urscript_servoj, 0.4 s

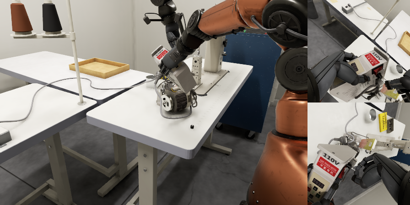R joints 59 17 5 78 -28 84 50, 216 -573 272, -20 64 -74, -32 -76 -57, 0, tips 15 30 90, 17 43 92, 5 38 54, -8 36 48. L joints -59 77 26 56 122 -36 -37, 264 -524 249, -25 -84 -48, -79 -11 60, 48, tips 12 -10 105, 17 -71 105, 3 -71 105, -12 -72 102. Torso joints 86. Camera 524 257 471, -23 -88 -42, -97 25 1
servoj([1.0362, 0.3027, 0.0956, 1.3697, -0.4919, 1.4664, 0.8757]) # right
rq_move(255) # right
set_thumb([0.015, 0.030, 0.090]) # right
set_index([0.017, 0.043, 0.092]) # right
set_middle([0.005, 0.038, 0.054]) # right
set_ring([-0.008, 0.036, 0.048]) # right
servoj([-1.0265, 1.3388, 0.4586, 0.9760, 2.1324, -0.6270, -0.6531]) # left
rq_move(102) # left
set_thumb([0.012, -0.010, 0.105]) # left
set_index([0.017, -0.071, 0.105]) # left
set_middle([0.003, -0.071, 0.105]) # left
set_ring([-0.012, -0.072, 0.102]) # left
set_torso([0.086])

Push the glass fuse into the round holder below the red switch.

servoj([1.0306, 0.3068, 0.0964, 1.3726, -0.4932, 1.4620, 0.8850]) # right
set_thumb([0.015, 0.035, 0.088]) # right
set_index([0.017, 0.040, 0.090]) # right
servoj([-1.0186, 1.3305, 0.4655, 0.9871, 2.1373, -0.6227, -0.6539]) # left
rq_move(149) # left
set_thumb([0.020, -0.054, 0.088]) # left
set_index([0.017, -0.044, 0.100]) # left
set_middle([0.004, -0.053, 0.101]) # left
set_ring([-0.011, -0.064, 0.102]) # left
